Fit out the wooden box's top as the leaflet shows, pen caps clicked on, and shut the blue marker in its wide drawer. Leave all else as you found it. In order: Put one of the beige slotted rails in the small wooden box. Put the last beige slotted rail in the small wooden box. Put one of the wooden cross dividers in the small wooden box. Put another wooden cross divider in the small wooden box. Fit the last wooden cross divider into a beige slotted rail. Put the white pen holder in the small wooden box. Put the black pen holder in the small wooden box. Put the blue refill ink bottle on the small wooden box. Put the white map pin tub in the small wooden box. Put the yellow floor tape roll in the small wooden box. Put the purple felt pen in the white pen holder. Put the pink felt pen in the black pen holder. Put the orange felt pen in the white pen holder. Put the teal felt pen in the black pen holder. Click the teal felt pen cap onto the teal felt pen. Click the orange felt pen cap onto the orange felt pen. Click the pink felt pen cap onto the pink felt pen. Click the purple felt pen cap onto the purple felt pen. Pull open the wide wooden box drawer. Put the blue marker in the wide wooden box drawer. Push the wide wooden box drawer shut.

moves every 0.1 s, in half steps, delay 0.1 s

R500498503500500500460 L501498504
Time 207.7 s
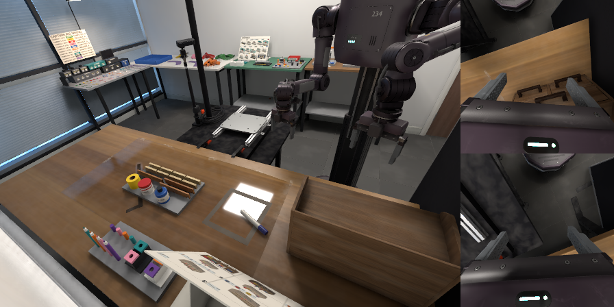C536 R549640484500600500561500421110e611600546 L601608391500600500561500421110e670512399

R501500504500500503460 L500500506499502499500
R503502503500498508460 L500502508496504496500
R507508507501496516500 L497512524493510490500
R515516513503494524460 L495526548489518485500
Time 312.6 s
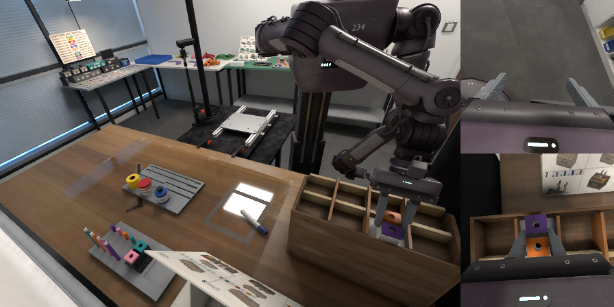C536 R577610325476587456413500549036e538513388 L655709462568572514553464423110e645598428

hold
hold
R500500503500500500510
hold
hold
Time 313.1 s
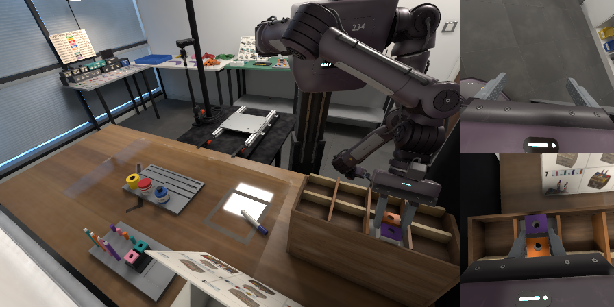C536 R577610325476587456413500549036e538514388 L655709462568572514553464423110e645598428

R497500503
R497496503
R500486508
R506470516
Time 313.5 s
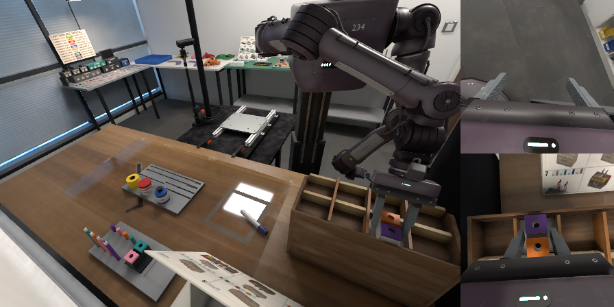C536 R577611325476587456413500549046e538514388 L655709462568572514553464423110e645598428

R513450529
R505438536500500500510
R465450529499500501500
R420476519497500503500
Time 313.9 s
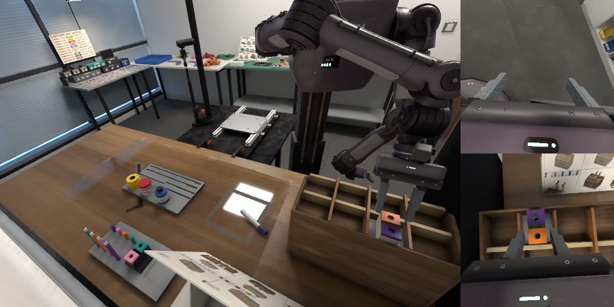C536 R579601330476586456413500549046e536508389 L655709462568572514553464423110e645598428

R395498509
R389510506499502501500
R391516504
R396518505499500501500
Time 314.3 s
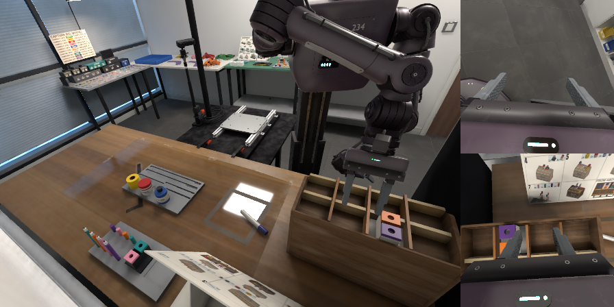C536 R558599332474585455413500549056e518503390 L655709462568572514553464423110e644598428

R398520506e422502522
R398520506497500503500e424504526
R396520505e415522531
R396522505497500500500e403542539
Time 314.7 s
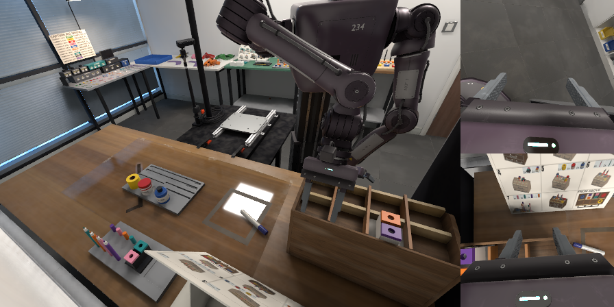C536 R535604332473584453413500549056e500504395 L655709462568572514553464423110e644598428

R395524506497500500500e409544545
R395524506499500501500e417544551
R398524509497500503500e425538557
R400524509e432540562
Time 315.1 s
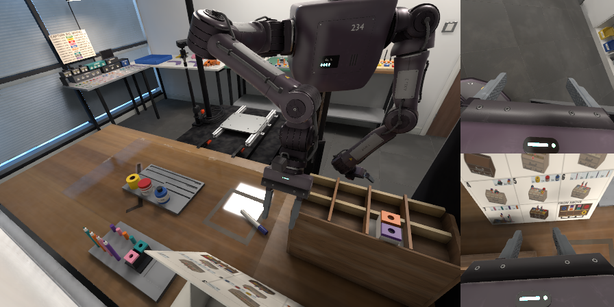C536 R512609333473584452413500549056e480513405 L655709462568572514553464423110e645598428

R400524509e440538562
R399524510499500501500e449532565
R399524510496500501500e457524560
R400524512496500501500e463524555
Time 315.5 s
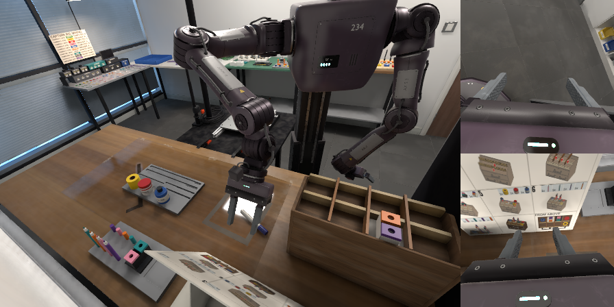C536 R489615335472583451413500549056e466520420 L655709462568572514553464423110e644598428

R402524513e469526555
R400524515497500503500e476524551
R401524516
R404526516497500503500
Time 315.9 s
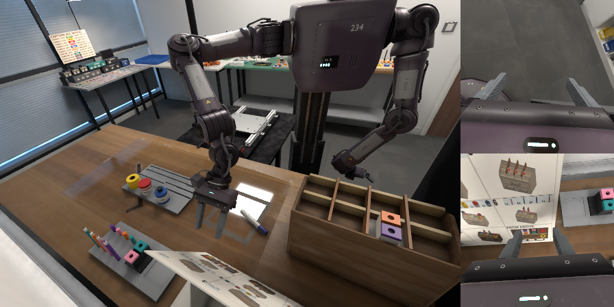C536 R466621337471581449413500549056e459526432 L655709462568572514553464423110e645599428

R403526518
R403528523496500501500
R403526523
R404526525497500503500
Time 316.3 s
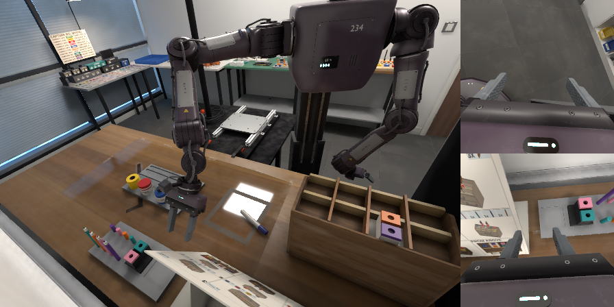C536 R444628341470580448413500549056e456529440 L655709462568572514553464423110e645599428

R405528526497500503500e499522511
R409528528496500501500
R415530528496500501500
R429528523496500504500
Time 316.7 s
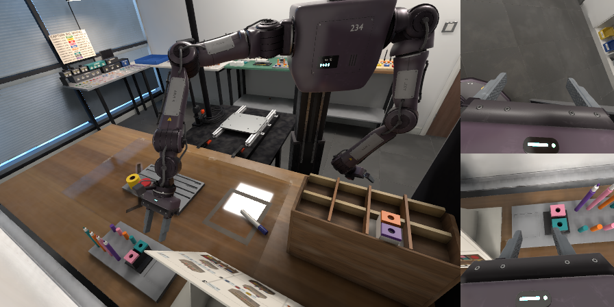C536 R422635346470579446413500549056e456533443 L655709462568572514553464423110e645599428

R455522513497500503500
R479514503
R493506501499500501500
hold
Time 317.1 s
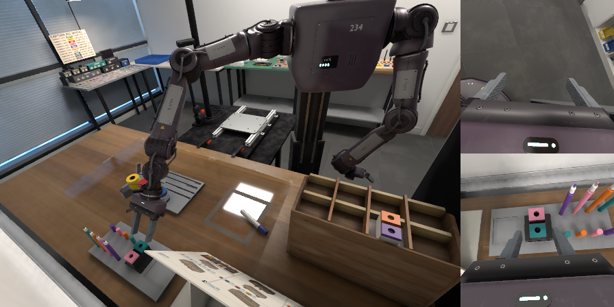C536 R410640349469577445413500549056e457537440 L655709462568572514553464423110e645599428

R503498503
hold
R501500501
R499506496
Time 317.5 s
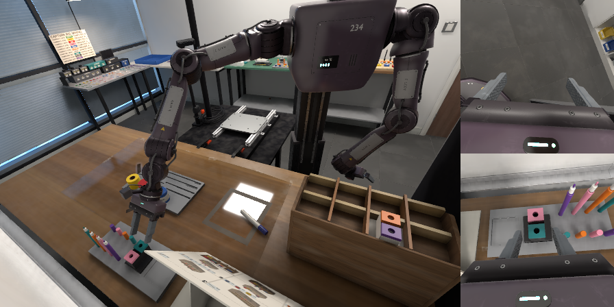C536 R410641349469577444413500549056e457537440 L655709462568572514553464423110e645599428

R495514488
R491526478
R489534475
R490530477
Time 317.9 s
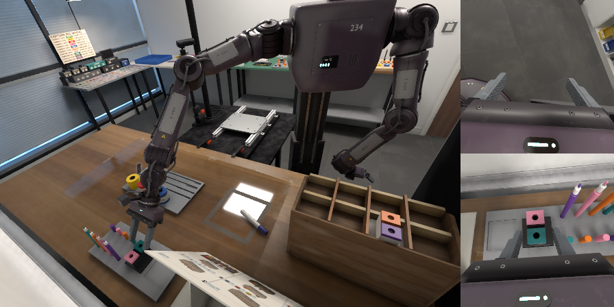C536 R408646345469577444413500549056e460541434 L655709462568572514553464423110e645599428

R492522483
R495512491
R500504497
R501500501
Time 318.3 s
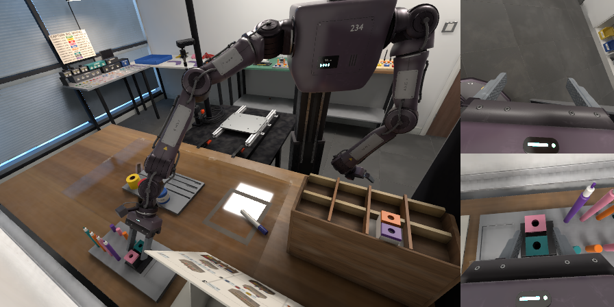C536 R406651341469577444413500549056e465549427 L655709462568572514553464423110e645599428

hold
hold
R503496500500500500460
R503496503500500500460
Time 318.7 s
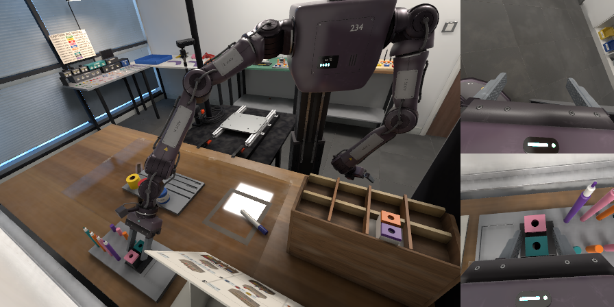C536 R406651341469577444413500549056e466550427 L655709462568572514553464423110e645599428

R503496503500500500460
hold
R503496503499500501460
R503496503499500501464
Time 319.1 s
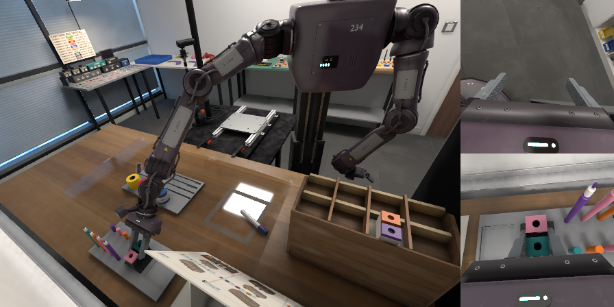C536 R406651341469577444413500549036e466550426 L655709462568572514553464423110e645599428

hold
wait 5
R506496503
hold
hold
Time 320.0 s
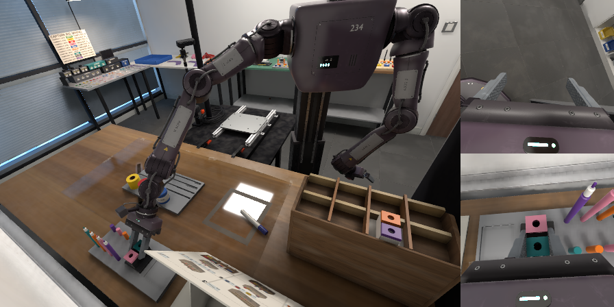C536 R406651341469576444413500549036e465549427 L655709462568572514553464423110e645599428

R504496502
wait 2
R504482502
R504466502
R508440503
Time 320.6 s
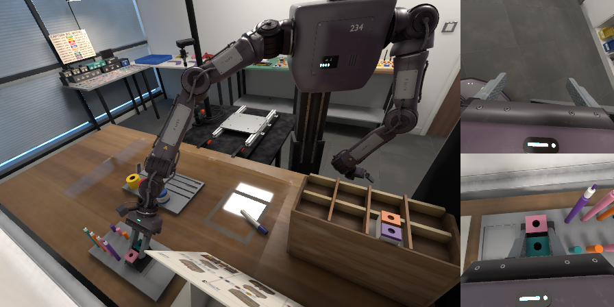C536 R407649341469576444413500549036e465548428 L655709462568572514553464423110e645599428

R521422505
R548418508
R574424511
R590432510
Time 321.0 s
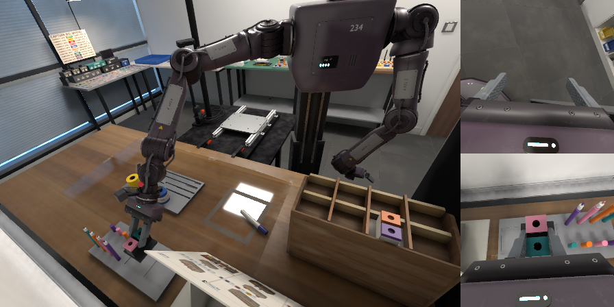C536 R414633342468576444413500549036e458536437 L655709462568572514553464423110e645599428

R594440509
R599446508
R599450508
R599452508e498486513
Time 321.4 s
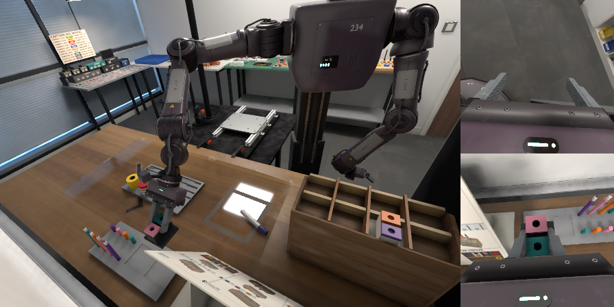C536 R434621344468576443413500549036e454530449 L655709462568572514553464423110e645599428

R602454508
R604456508
R604460508
R604462508
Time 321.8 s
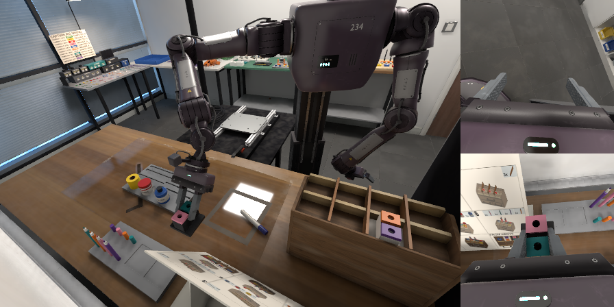C536 R456611345468576443413500549036e454528451 L655709462568572514553464423110e644598428

R606464507
R607466505e510482442
R607468505e516482431
R606468507e522484423
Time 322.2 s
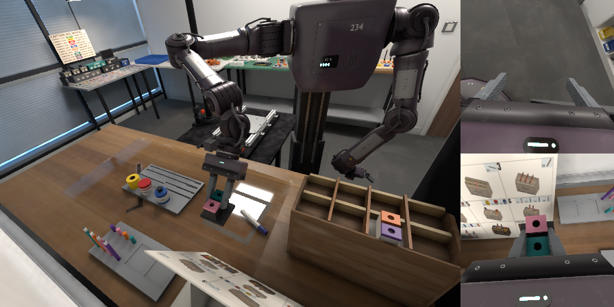C536 R479604347469576443413500548036e455525444 L655709462568572514553464423110e645598428

R610472508
R607474505
R612478504e561474394
R612480504e579452391
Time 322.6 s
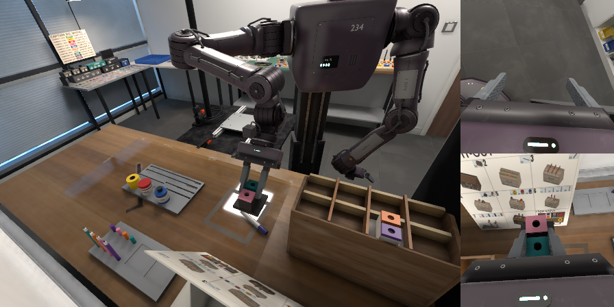C536 R502598348469576443413500548036e462522426 L655709462568572514553464423110e645599428

R612480504e594436399
R612484504e612428409
R610488503e626426424
R609490501e630434441
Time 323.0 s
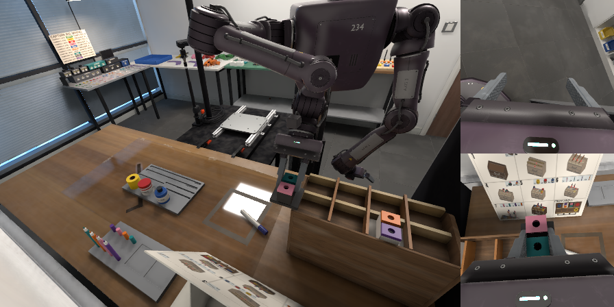C536 R526595348468576443413500549036e482509404 L655709462568572514553464423110e644598428

R607494503e632444459
R600502501e630452474
R589506497e621460488
R564508496e589474497
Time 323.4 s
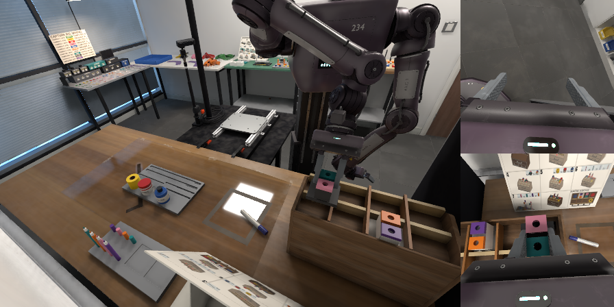C536 R549594347468576444413500549036e512496395 L655709462568572514553464423110e645599428

R536508498e550492498
R513504499
hold
hold
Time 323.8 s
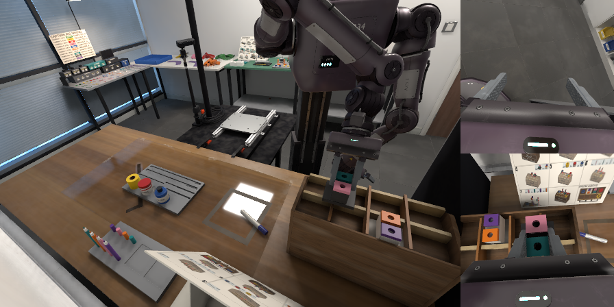C536 R556596346468576444413500549036e525493394 L655709462568572514553464423110e644598428

hold
hold
hold
hold
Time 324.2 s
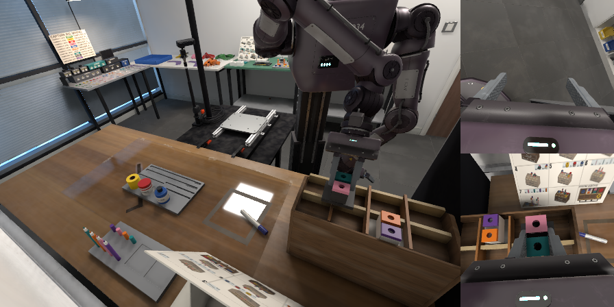C536 R556596346468576444413500549036e525493394 L655709462568572514553464423110e644598428

R497500503
hold
hold
hold
R500498497499500499500
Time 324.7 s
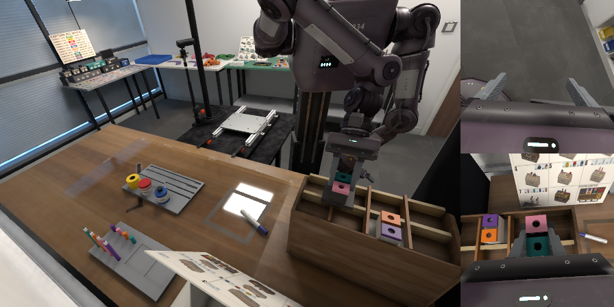C536 R556596346468576444413500549036e525493394 L655709462568572514553464423110e644598428

R503498492
R504500483497500494500
R505502476496500493500
R506504473496500493500
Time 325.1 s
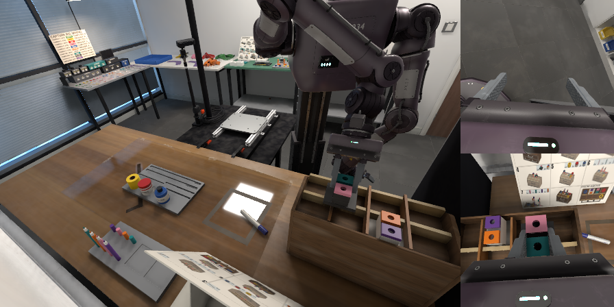C536 R557596344470577443413502549036e524494394 L655709462568572514553464423110e644598428

R508504474496500493500
R507504475496500493500
R507504478496500493500
R504504483496500496500
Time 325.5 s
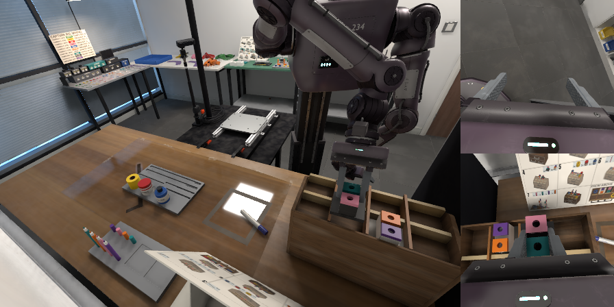C536 R558598337474577441413508549036e523496393 L655709462568572514553464423110e644598428

R502504493
R500502500499500499500
hold
hold
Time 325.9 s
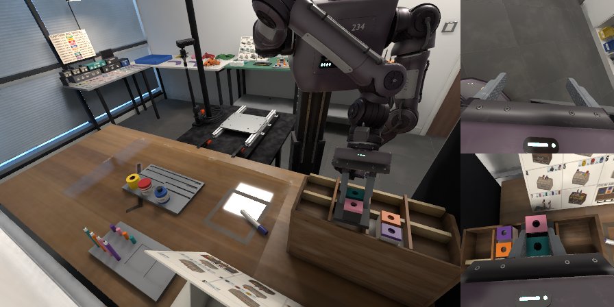C536 R559599335476576440413511549036e523497392 L655709462568572514553464423110e644598428

R499498501
hold
R500502503
R500508503
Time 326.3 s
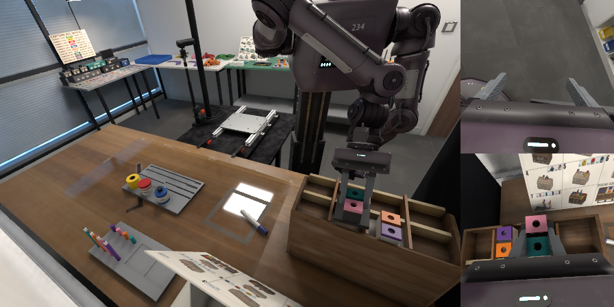C536 R559599334476576440413511549036e522497392 L655709462568572514553464423110e644598428

R500510503
R498508504
R494504505
R494504505501500501500
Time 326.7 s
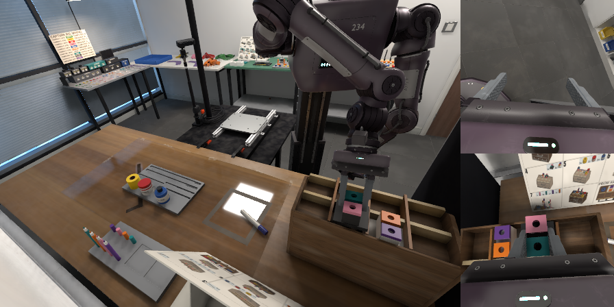C536 R559601335476576440413511549036e523498392 L655709462568572514553464423110e644598428

R498504504504500507500
R501506501505500512500
R503508500505500509500
R504510502504500507500
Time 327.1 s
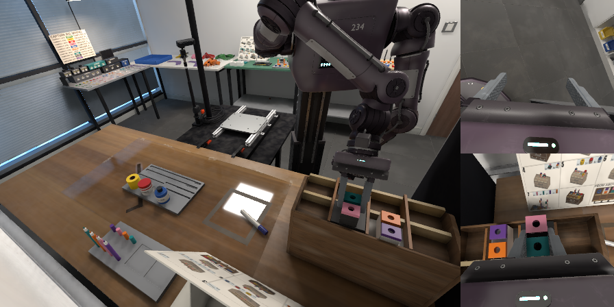C536 R558603335472576442413505549036e526500391 L655709462568572514553464423110e644598428

R501508501503500506500
R501508501501500504500
R500508503
R498508504
